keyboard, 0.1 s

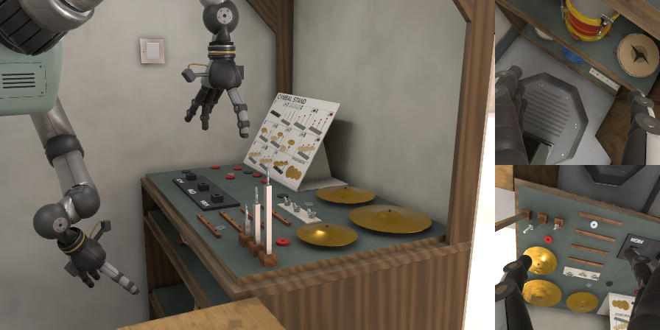R -55 171 1053, 0 100 0, -67 0 75, 118, tips 0 -69 145, 23 102 130, 0 66 147, -23 102 130. L -333 554 1067, 39 83 41, 79 -7 -61, 126, tips 0 76 145, 23 -74 147, 0 -74 147, -23 -74 147. Base. Camera 1254, 0 24 97, 100 1 0

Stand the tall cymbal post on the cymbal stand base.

R> d2 f1 s3 q2 x9 thumb 0 -9 -4 index 0 2 -3 middle 0 15 -5 ring 0 2 -3
